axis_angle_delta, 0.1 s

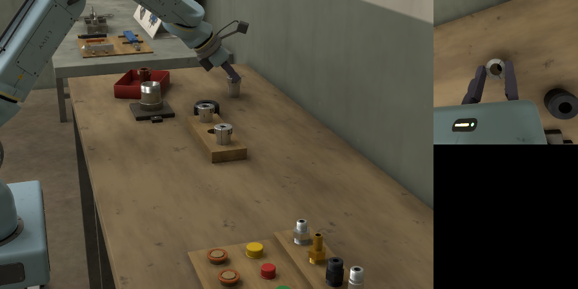R 665 245 59, 64 -5 -77, -5 -100 2, 34. Camera 202 -1179 489, 26 89 -38, 96 -28 -1

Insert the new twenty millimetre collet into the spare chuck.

position: 0.0 0.0 1.1; gripper: 0.0
